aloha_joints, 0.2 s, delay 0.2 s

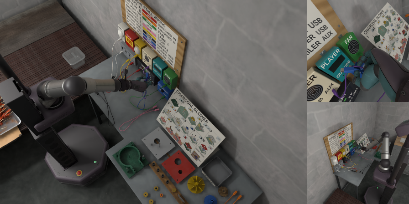R joints 66 48 45 114 2 -39 40, 612 -225 242, 85 31 -42, 33 -94 -3, 5, tips 17 32 108, 18 58 110, 6 45 63, -10 43 56, -22 42 51. Torso joints 754. Base. Camera 27 -1000 1634, 32 39 -87, 79 -61 1
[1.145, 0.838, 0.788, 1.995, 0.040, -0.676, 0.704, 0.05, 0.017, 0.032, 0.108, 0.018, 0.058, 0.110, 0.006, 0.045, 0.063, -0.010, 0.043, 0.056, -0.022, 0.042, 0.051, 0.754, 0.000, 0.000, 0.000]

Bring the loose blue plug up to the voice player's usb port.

[0.816, 0.720, 0.555, 1.891, 0.633, -0.604, 0.412, 0.00, 0.019, 0.047, 0.099, 0.022, 0.043, 0.100, 0.006, 0.045, 0.063, -0.010, 0.043, 0.056, -0.022, 0.042, 0.051, 0.754, 0.000, 0.000, 0.000]
